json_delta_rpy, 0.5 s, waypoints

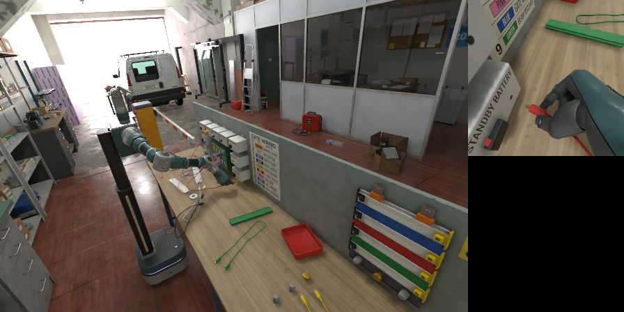R 559 -493 924, 57 11 -81, -3 -99 -16, 3, tips 15 35 125, 16 60 126, 7 45 63, -10 43 56, -22 42 50. Base. Camera 2 -1700 1763, 40 81 -44, 86 -49 -11

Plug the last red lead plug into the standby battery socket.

{"arm": {"position": {"x": 14.5, "y": -4.6, "z": 24.9}, "rotation": {"roll": 2.9, "pitch": -0.4, "yaw": 5.8}, "grip": 0.00, "thumb": {"thumb_x": 1.7, "thumb_y": 10.3, "thumb_z": -3.3}, "index": {"index_x": 1.5, "index_y": -10.8, "index_z": -3.4}, "middle": {"middle_x": 0.0, "middle_y": 0.0, "middle_z": -0.1}, "ring": {"ring_x": -0.2, "ring_y": 0.2, "ring_z": -0.1}, "little": {"little_x": 1.0, "little_y": -0.7, "little_z": 0.6}}, "base": {"forward": 0.0, "left": 0.1, "turn_left": 0.0}}
